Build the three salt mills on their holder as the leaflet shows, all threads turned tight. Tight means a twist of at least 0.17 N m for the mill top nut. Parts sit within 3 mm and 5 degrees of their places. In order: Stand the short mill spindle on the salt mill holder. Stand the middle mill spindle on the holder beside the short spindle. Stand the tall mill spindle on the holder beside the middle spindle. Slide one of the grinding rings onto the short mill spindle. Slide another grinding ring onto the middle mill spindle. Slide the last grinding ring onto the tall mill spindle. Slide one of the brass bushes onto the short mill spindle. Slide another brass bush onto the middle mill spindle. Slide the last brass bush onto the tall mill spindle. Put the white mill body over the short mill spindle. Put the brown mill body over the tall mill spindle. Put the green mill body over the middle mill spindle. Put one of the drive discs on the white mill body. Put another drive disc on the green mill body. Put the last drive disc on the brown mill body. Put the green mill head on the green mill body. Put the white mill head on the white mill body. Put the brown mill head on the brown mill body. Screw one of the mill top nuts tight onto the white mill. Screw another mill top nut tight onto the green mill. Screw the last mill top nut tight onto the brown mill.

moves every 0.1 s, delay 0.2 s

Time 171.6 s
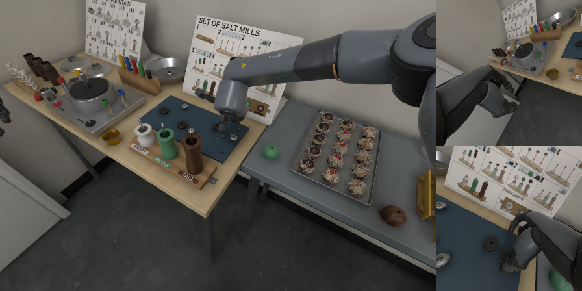C548 R507621382479597512553501585028t517516609i527577611m506543575r487540566e567529310 L388572327499600500547500412010t516472623i525435625m506457574r487460567e380525218 E500549

Rt501505498i500495497m500500498r500500498
Rt500499498i500501498m500500501r500500501
hold
hold
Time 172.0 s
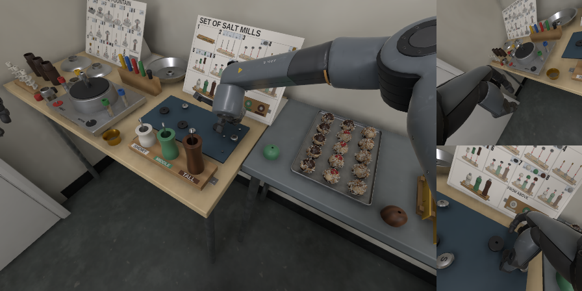C548 R505623383478597512553501585023t518519608i526573609m506544572r487541565e565532311 L388572327499600500547500412010t516472623i525435625m506457574r487460567e381525218 E500549

R491505503t500498500
R485509506
R487512506
R492512504
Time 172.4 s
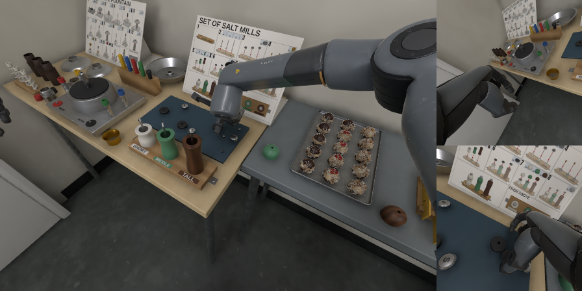C548 R503624384478597512553501585028t517516608i527577609m506544575r487540567e564533311 L388572327499600500547500412010t516472623i525435625m506457574r487460567e381525218 E500549

R496508501500500501500
hold
hold
hold
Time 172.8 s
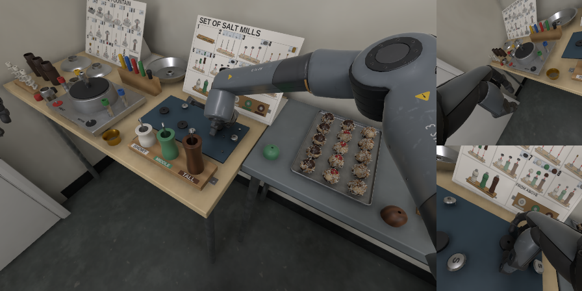C548 R500628385478597512553502585029t517516608i527577609m506544575r487540567e559537312 L388572327499600500547500412010t516472623i525435625m506457574r487460567e381525218 E500549

Rt500503500i500497500
Rt500505500i500495500
hold
Rt500504500i500495500
Ri500495500
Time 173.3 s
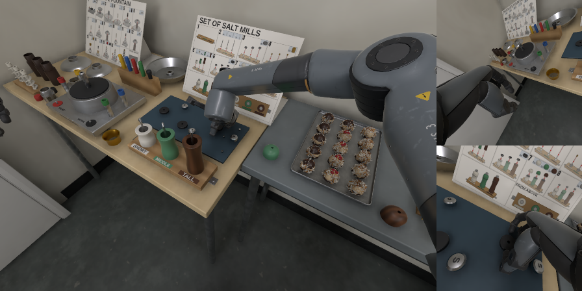C548 R500628385478597512553502585025t517518608i527575609m506544575r487540567e559537312 L388572327499600500547500412010t516472623i525435625m506457574r487460567e381525218 E500549

Rt500502500i500495500
Rt500498500i500499500
Rt500500499i500499499m500500499r500500499
R500499500t500502499i500498499m500500497r500500497
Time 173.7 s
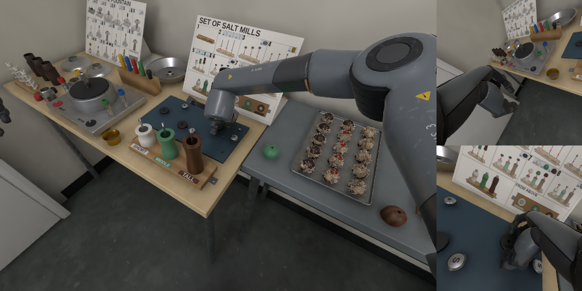C548 R500628385478597512553502585019t517521608i526570609m506544575r487540567e559537312 L388572327499600500547500412010t516472623i525435625m506457574r487460567e381525218 E500549

R500489499
R497478499t500504500i500497500m500500497r500500497
R485474496i499496499m500500497r500500497
R473475491500499500500t501504500i500495499m500500497r500500497
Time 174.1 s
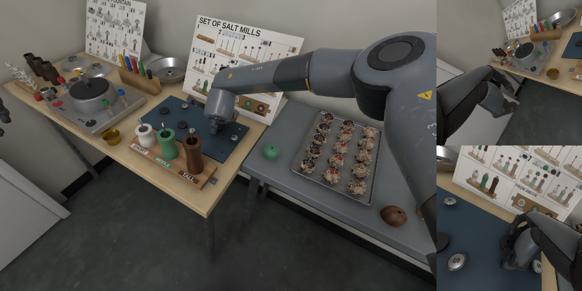C548 R500626385478597512553502585018t517522607i526569608m506544573r487540564e560536312 L388572327499600500547500412010t516472623i525435625m506457574r487460567e381524218 E500549

R462477488500498500500t501502499i500497499m500500497r500500497
R457478486500498500500i500497499m500500497r500501498
R456479486500498500500
R456478486500497500500t500502499
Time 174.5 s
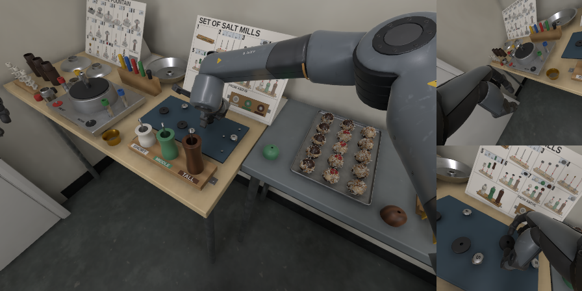C548 R489615382477597512552501586018t517522608i526568609m506544569r487540561e555531311 L388572327499600500547500412010t516472623i525435625m506457574r487460567e380525218 E500549

R456479485
R456478486500498500500
R456479486500498500500i500496499
R457478486500497500500t501503499i500495498
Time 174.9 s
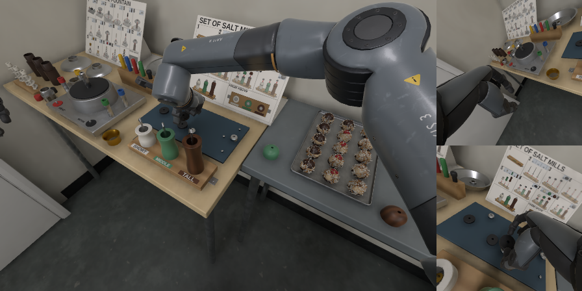C548 R470606375477597511549501587018t517522608i526569609m506544567r487541560e543529310 L388572327499600500547500412010t516472623i525435625m506457574r487460567e381525218 E500549

R457479485t501504499m500501499r500501499
R459481487501498501500i500494498m500501498r500501498
R470493490t501505498
R483504494500499500500t501506498i499493497m500500498r500501498
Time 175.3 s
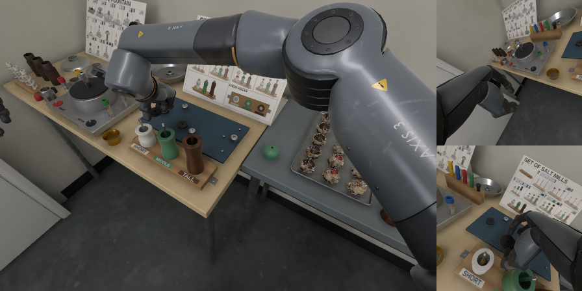C548 R451597369477597510546502589018t517522608i526569609m506544567r487542559e530528306 L388572327499600500547500412010t516472623i525435625m506457574r487460567e381525218 E500549

R493507498
Rt501504498i500495498
Rt501502499i500496499r500499500
Rm500500502r500499502
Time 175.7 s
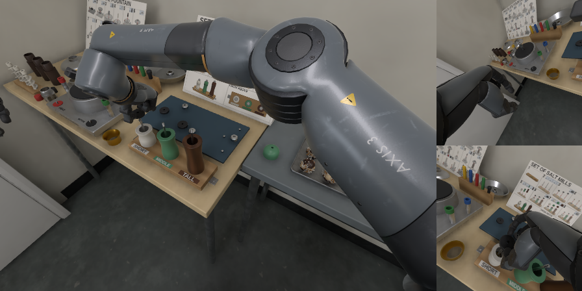C548 R442596366477597510544502590018t517522608i526569609m506545564r486543557e522531303 L388572327499600500547500412010t516472623i525435625m506457574r487460567e381525218 E500549

hold
Rm500500502r500499502
R500502500
R500506499
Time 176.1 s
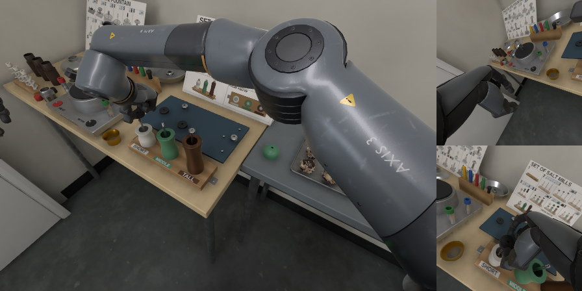C548 R442596366477597510544502590018t517522608i526569610m506544566r487542558e522531304 L388572327499600500547500412010t516472623i525435625m506457574r487460567e381525218 E500549

R500509499
R500509499
R500506500
hold
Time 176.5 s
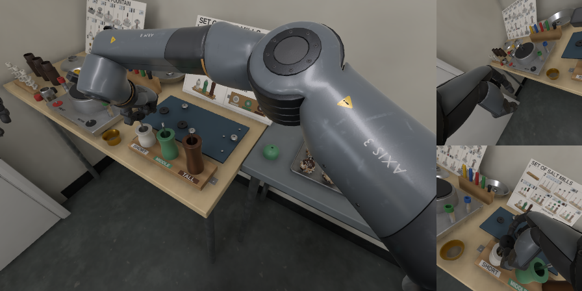C548 R442599366477597510544501590018t517522608i526569610m506544566r487541559e522532304 L388572327499600500547500412010t516472623i525435625m506457574r487460567e381525218 E500549

hold
R501500499
hold
hold
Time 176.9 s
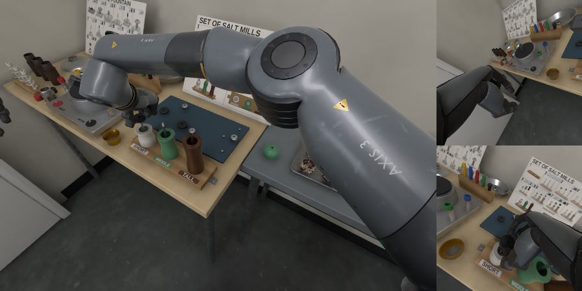C548 R442600366477597510544501590018t517522608i526569610m506544566r487541559e522532304 L388572327499600500547500412010t516472623i525435625m506457574r487460567e381525218 E500549

R500513500
R500525500
R500526500
R500519500
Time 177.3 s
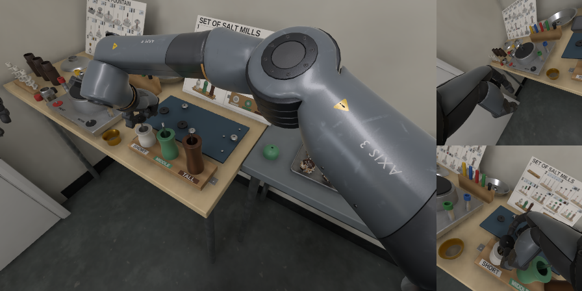C548 R442602366477597510544502590018t517522608i526569610m506544566r487541559e521533304 L388572327499600500547500412010t516472623i525435625m506457574r487460567e381525218 E500549

R500510500
hold
Rm500500501
Rt500503499i499495498m500499500
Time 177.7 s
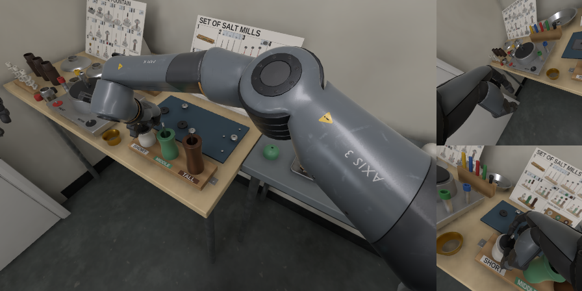C548 R442610366477597510544501590018t517522608i526569610m506544566r487541559e520538304 L388572327499600500547500412010t516472623i525435625m506457574r487460567e381525218 E500549

Ri500496498m500500499
Rt500501500i500498500m500500499
Rt500499500i500501500
Rt500498500
Rt500497500i500502500
Rt500497500i500503500
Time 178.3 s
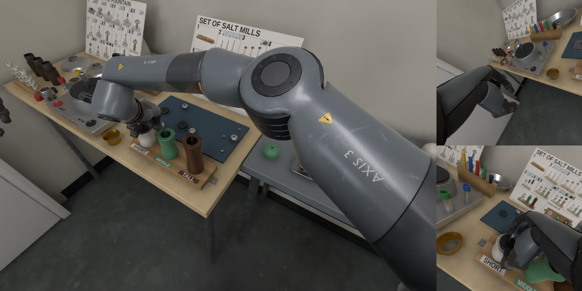C548 R442611366477597510544501590019t518522608i526569609m506544566r487541559e520538304 L388572327499600500547500412010t516472623i525435625m506457574r487460567e381525218 E500549

Rt500494500i501507500m500500502r500500501
Ri501507500m500500505r500499504
Rt500497500m500500506r500499505
Ri500501500m500500506r500499505
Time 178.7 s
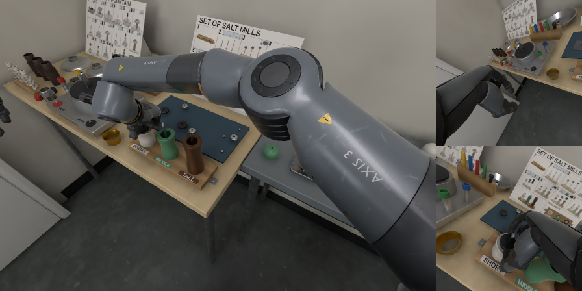C548 R442611366477597510544502590026t517517608i526574609m506544567r487541560e520538304 L388572327499600500547500412010t516472623i525435625m506457574r487460567e381525218 E500549

Rr500500504
Rm500500503
R500499499
hold
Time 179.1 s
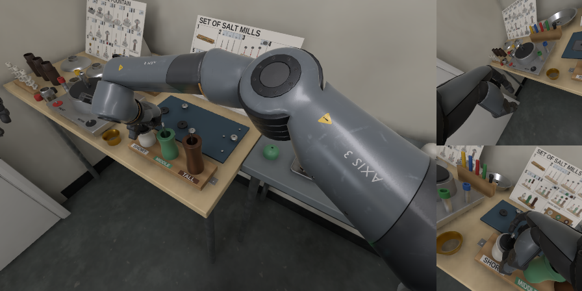C548 R442611366477597510544502590029t517515608i527577609m506544574r487540566e520538304 L388572327499600500547500412010t516472623i525435625m506457574r487460567e381525218 E500549

R501498500
R502490502
R506484504500499500500
R518492510500497500500
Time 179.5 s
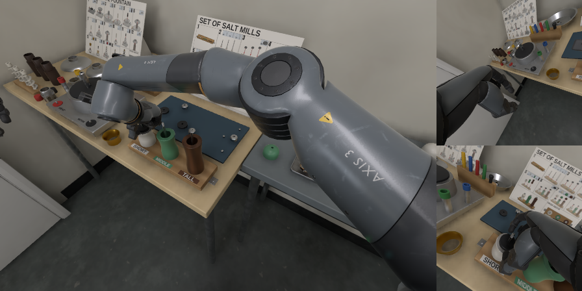C548 R442610365477597510544502590029t517515608i527577609m506544575r487540566e520538304 L388572327499600500547500412010t516472623i525435625m506457574r487460567e381525218 E500549

R531505517500495500500
R539513523500494500500
R540515524500493500500
R540514524500493499500
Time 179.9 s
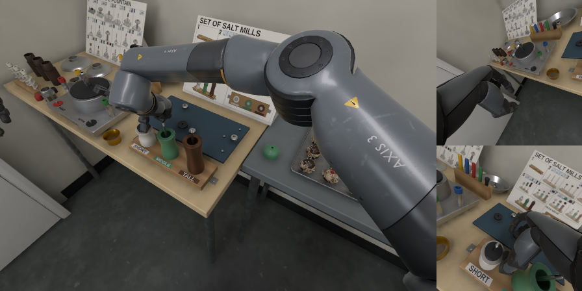C548 R451609371476597509540501592029t517515608i527577609m506544575r487540566e528535307 L388572327499600500547500412010t516472623i525435625m506457574r487460567e381525218 E500549

R540514523500494499500
R539515523500494500500
R535516522500494500500
R517518516500496500500
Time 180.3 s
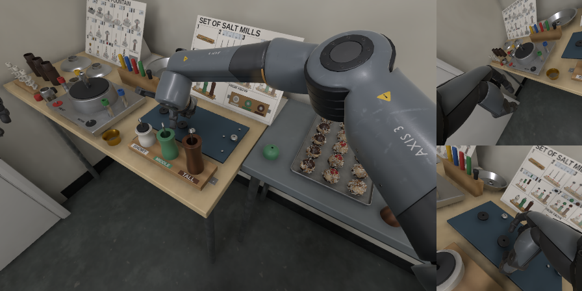C548 R469615382477597507530501595029t517515608i527577609m506544575r487540566e542536311 L388572327499600500547500412010t516472623i525435625m506457574r487460567e381525218 E500549

R497518507
R491511501
R495503500
hold
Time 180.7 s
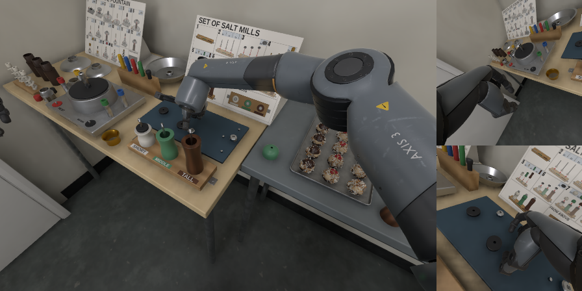C548 R473622387476597505525501597029t517515608i527577609m506544575r487540567e546542312 L388572327499600500547500412010t516472623i525435625m506457574r487460567e380524218 E500549

hold
hold
hold
hold
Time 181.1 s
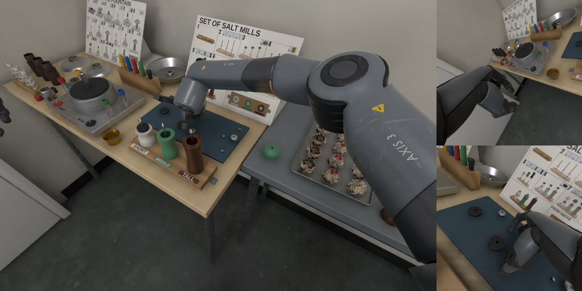C548 R473623387476597505525501597029t517515608i527577609m506544575r487540567e545543312 L388572327499600500547500412010t516472623i525435625m506457574r487460567e380525218 E500549

R500499501
hold
hold
hold
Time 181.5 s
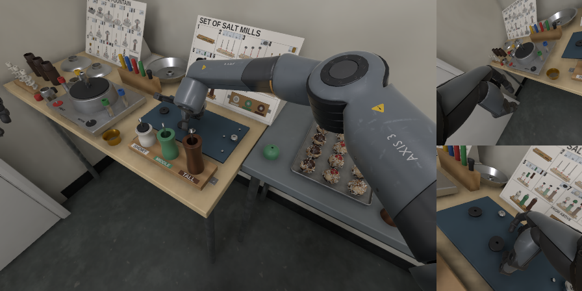C548 R473622388476597506525501597029t517515608i527577609m506544575r487540567e546543312 L388572327499600500547500412010t516472623i525435625m506457574r487460567e381525218 E500549

hold
R492504501
R485509502
R485513501
R491512501
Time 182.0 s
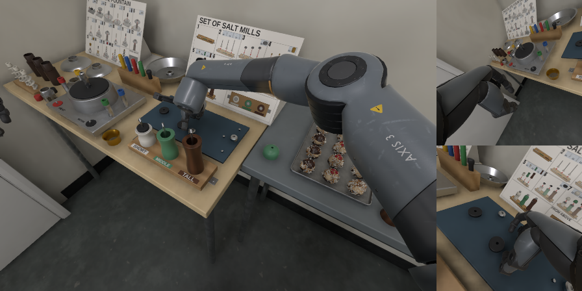C548 R472623388476597506526501597029t517515608i527577609m506544575r487540567e544544312 L388572327499600500547500412010t516472623i525435625m506457574r487460567e381525218 E500549

R496507500500500501500
hold
hold
R500500500
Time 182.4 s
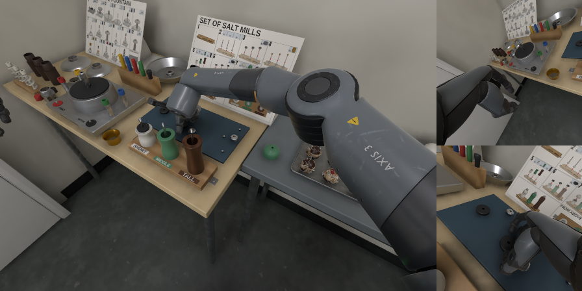C548 R468628388476597505526501597029t517515608i527577609m506544575r487540567e539549311 L388572327499600500547500412010t516472623i525435625m506457574r487460567e381525218 E500549

Rt500503500i500497500
Rt500505500i500495500
Ri500495500
Rt500504500i500495500
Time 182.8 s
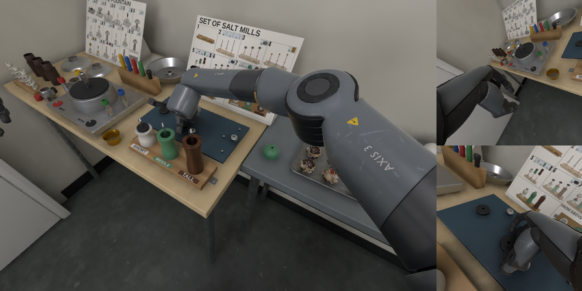C548 R467628388475597505525501597028t517516608i527576609m506544575r487540567e539549311 L388572327499600500547500412010t516472623i525435625m506457574r487460567e381525218 E500549

Rt500503500i500495500
Ri500495500
Rt500498500i500499499
Rt500501499i500497498m500500499r500500499
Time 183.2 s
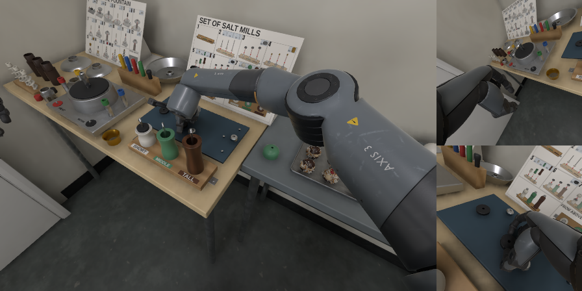C548 R467628388475597505525501597020t517521608i526570610m506544575r487540567e539549311 L388572327499600500547500412010t516472623i525435625m506457574r487460567e381525218 E500549

Rt501504499i500496498m500500497r500500497
Ri500495498
R500498500i500496499m500500497r500500497
R500490500t500503499m500500497r500500497
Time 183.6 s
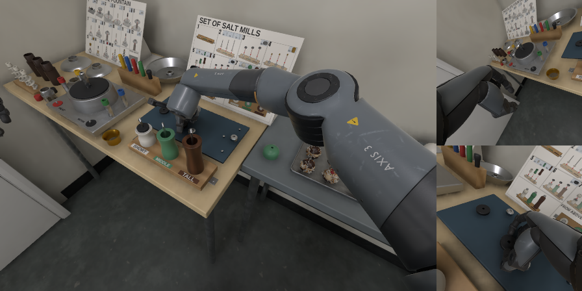C548 R467628388475597505525501597019t517521607i526568608m506544574r487540565e539549311 L388572327499600500547500412010t516472623i525435625m506457574r487460567e381525218 E500549

R500480499t500504499m500500497
R500471493t500505499i499494499m500500497r500500497
R498465485500501500500
R497462478t501506498i499492498m500500497r500501497
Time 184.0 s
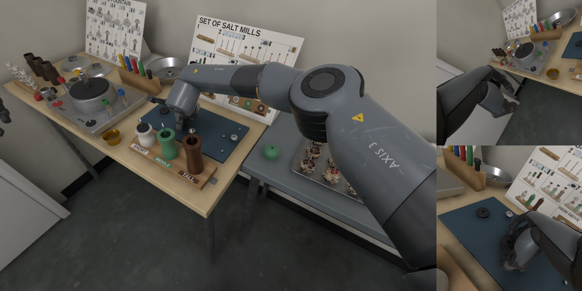C548 R467623388475597505525501597018t517522608i526569609m506544570r487540562e540546311 L388572327499600500547500412010t516472623i525435625m506457574r487460567e381524218 E500549

R496460474500501500500e510464496
R496460472e508464494
R496460472499502499500t501507498m500500497r500501498
R496462470
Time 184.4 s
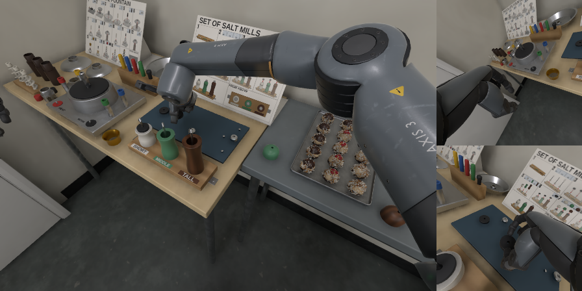C548 R466608379475597506527501596018t517522608i526568610m506544567r487541558e545532311 L388572327499600500547500412010t516472623i525435625m506457574r487460567e381525218 E500549

R495465467499501500500
R495471462499501500500
R495479461
R496493471499501500500
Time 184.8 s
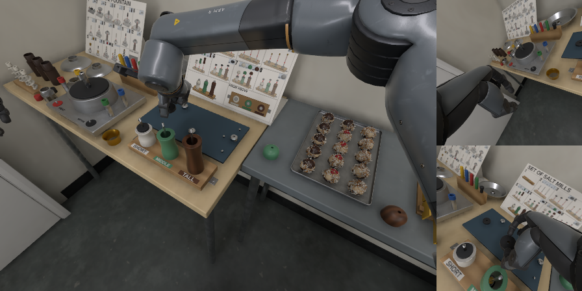C548 R464591366475597507529501596018t516522608i526568610m506544564r486542557e549519307 L388572327499600500547500412010t516472623i525435625m506457574r487460567e381525218 E500549

R497506483
R499508493
R500504499500500499500
hold
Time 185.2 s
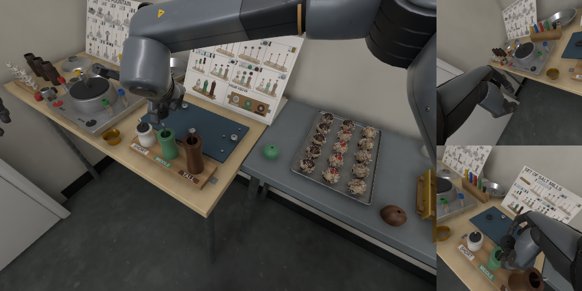C548 R463587354475597506530501595018t516522608i526568610m506544564r486542557e549513305 L388572327499600500547500412010t516472623i525435625m506457574r487460567e381525219 E500549

hold
hold
hold
R500505499
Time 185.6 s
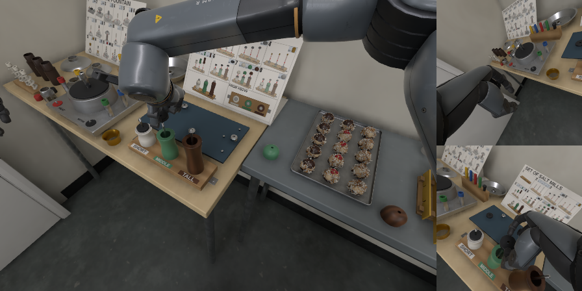C548 R463588353476597506530501595018t516522608i526568610m506544564r486542557e549513305 L388572327499600500547500412010t516472623i525435625m506457574r487460567e381525218 E500549

R500509497
R500509497
R500507499
hold
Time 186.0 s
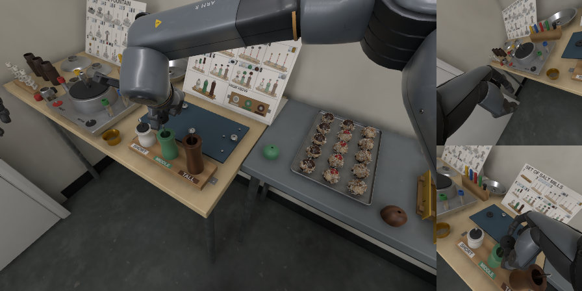C548 R463590353476597506530501595018t516522608i526568610m506544564r486542557e548514305 L388572327499600500547500412010t516472623i525435625m506457574r487460567e381525218 E500549

hold
Rt502507497i499492496m500501500r500501500
hold
R500502500
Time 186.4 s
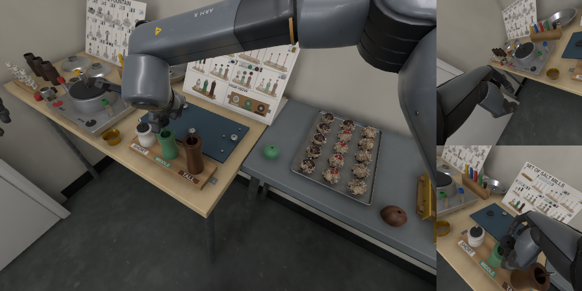C548 R463592352476597506530501595018t516522608i526568610m506544564r486542557e548515305 L388572327499600500547500412010t516472623i525435625m506457574r487460567e381525218 E500549

R500513500
R500524500
R500526500
R501520500
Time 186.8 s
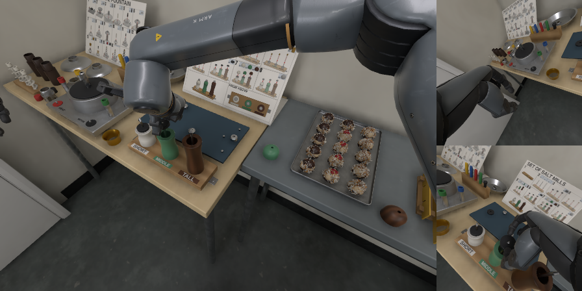C548 R463596353476597506530501595018t517523608i526569610m506545564r486543556e547516306 L388572327499600500547500412010t516472623i525435625m506457574r487460567e381525218 E500549

R501510499
hold
hold
hold
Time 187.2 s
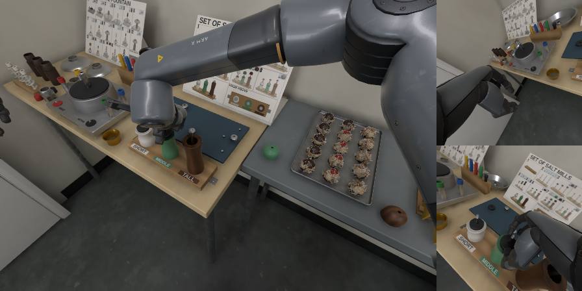C548 R463603352476597506530501595018t517523608i526569610m506545564r486543556e546519307 L388572327499600500547500412010t516472623i525435625m506457574r487460567e381525218 E500549

hold
Lt500505501i500494502
Lt500517502i502481503
Lt501528501i503469500
Lt501532498i503468497
Rt502506498i499491496 Lt500526496i502478496
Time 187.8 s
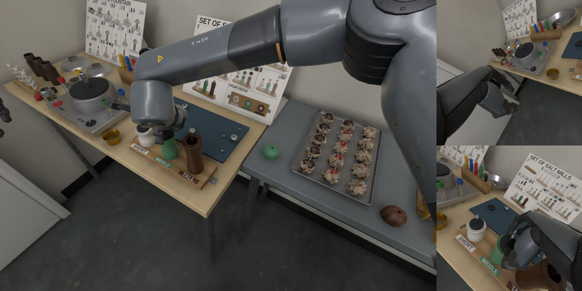C548 R463603352476597506530501595018t517523608i526569610m506545564r486543556e546519307 L388572327499600500547500412019t516477625i526427627m506457574r487460567e381525218 E500549

hold
hold
hold
hold
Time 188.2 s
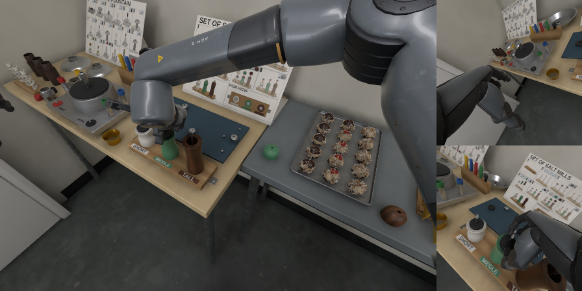C548 R463603352476597506530501595018t517522608i526569610m506545564r486543556e546519307 L388572327499600500547500412068t517510622i529395624m506457574r487460567e381525218 E500549

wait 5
Rt501503499i500495498 L506506510500501499500t500487502i499505501
Rt501500500i500499500 L513513522501502498500t500483500i499511501
Rt500499500i500501500 L519520533501503497500t501483496i499511501
Rt500498500i500502500 L523524539501503497500t501486489i499512496
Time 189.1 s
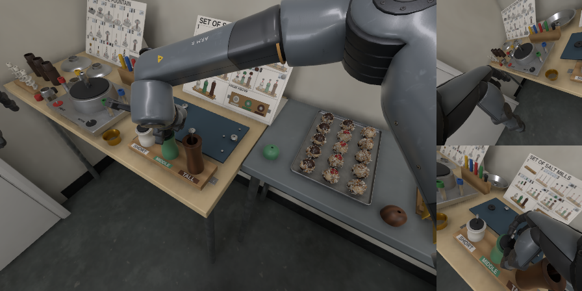C548 R463603353476597507530501595018t517522608i526569610m506545564r486543556e546519308 L389574330500600500547500412063t516507623i529398625m506457574r487460567e380524220 E500549

Rt499497500i500503500 L525525542501504497500t500488486i499512491
R500498500t499496500i500504500 L526525542502504496500t500496493i499513486
R501488499t500494500i501508499m500499504r500498504 L526525542502503496500t500496495i500509488
R505477499t500496500i500506499m500500506r500497506 L525525541502503496500i500503493
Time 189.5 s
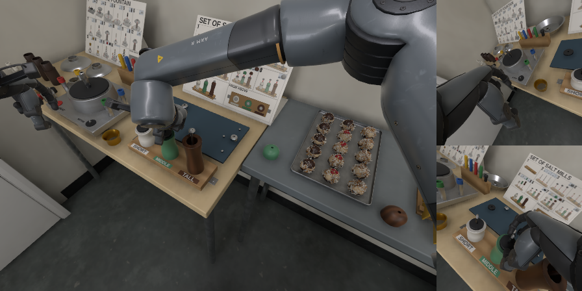C548 R463603352476597506530501595022t517520608i526571610m506545564r486543556e546519307 L399584347505600501542499409034t517487611i527416619m506457574r487460567e377525238 E500549

R518470497499501499500m500500506r500498507 L525524541502504497500t500499499i500499501
R531467495499502498500m500500506r500499506 L526524542502504497500t500496499i500502501m500500499r500500499e510509545
R539466494499502498500m500499505r500500504 L526524542502504496500t500501500i500501499m500500501r500499500e513511544
R542468493499501498500m500499504 L526524542502503496500t500498500i500504498m500500499r500500499
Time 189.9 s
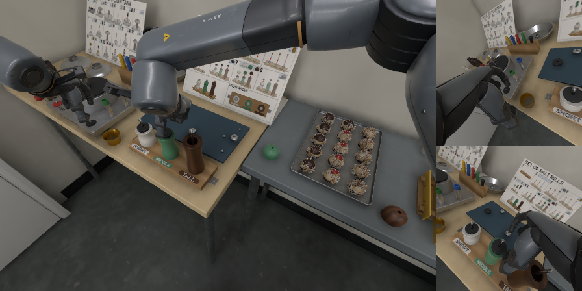C548 R468593352477597506531501595030t517515608i527577609m506545570r487540563e551515306 L410595365511599502537498407030t517485609i527421611m506457574r487460567e378530258 E500549

R546473492499502497500r500500501 L525526541502503497500t500501499i500500498m500500501r500500501
R548478492499502497500r500500501 L524525542502504497500t500500499i500500501
R551486491498502497500e542489479 L524525542502503496500i500499499
R553492491498502497500 L525524542503503496500
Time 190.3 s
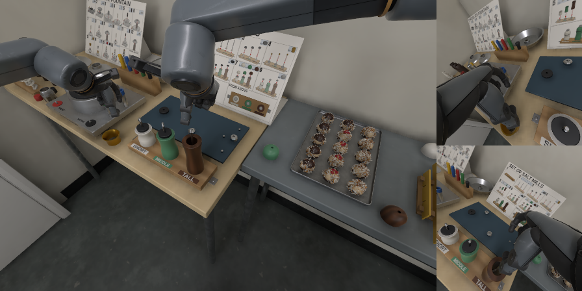C548 R487580349480598507534500594029t517515608i527577609m506544574r487540566e567506300 L421606383516599502532497405027t517484608i527424609m506457574r487460566e385536277 E500549

R554496491499502497500 L525525541503503497500i500500499
R554498491499502497500 L524525538502503497500
R553499491498502497500 L523524526
R553499491498502497500 L520520513502501499500
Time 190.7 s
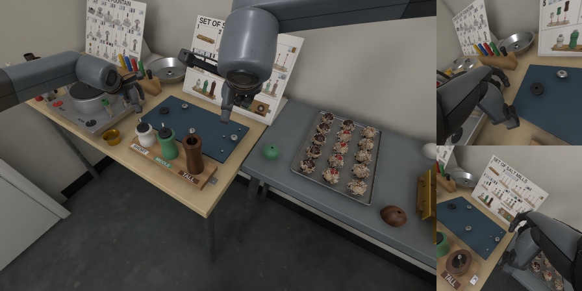C548 R510577345484598506537500593029t517515608i527577609m506544574r487540567e586504290 L432617401521598503527497404028t517484608i527423609m506457575r487460567e396547293 E500549

R554499490499502497500e537508465 L511512504
R553499490499502497500 L503503501
R552498490499502497500
R553499491499502497500
